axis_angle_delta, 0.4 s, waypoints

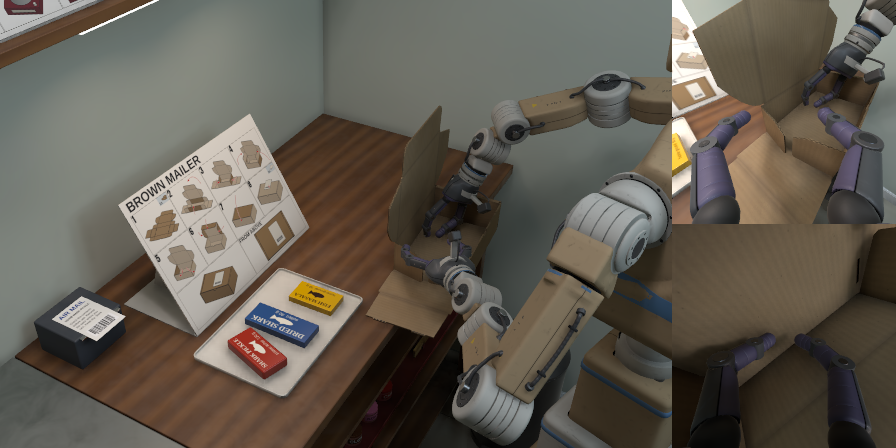R 526 26 25, 22 43 -88, 15 87 46, 22, tips 0 -18 145, 0 20 147. L 420 173 120, 86 -47 -22, -48 -88 0, 80, tips 0 48 146, 0 -48 146. Base. Camera -350 1149 1058, 59 -55 -58, -68 -73 0

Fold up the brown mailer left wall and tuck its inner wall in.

right position: -0.3 -0.1 -0.7; rotation: -0.34 0.81 0.47 0.4; gripper: 4.0; thumb: 0.0 -1.7 0.4; index: 0.0 0.0 0.0
left position: -9.1 0.1 -4.4; rotation: 0.24 0.37 -0.89 8.3; gripper: 8.0; thumb: 0.0 0.0 0.0; index: 0.0 0.0 0.0
base: 0.0 0.0 0.0
